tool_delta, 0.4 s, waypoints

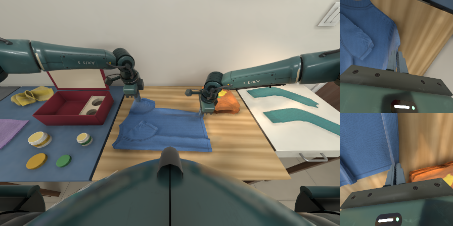R 162 440 389, 1 98 18, 1 -18 98, 4. L -159 379 427, 1 99 16, 0 -16 99, 5. Base. Head 0 49. Camera 1288, 0 75 66, 100 0 0

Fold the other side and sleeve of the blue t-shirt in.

R500482492491499500496 L501450482493500500501
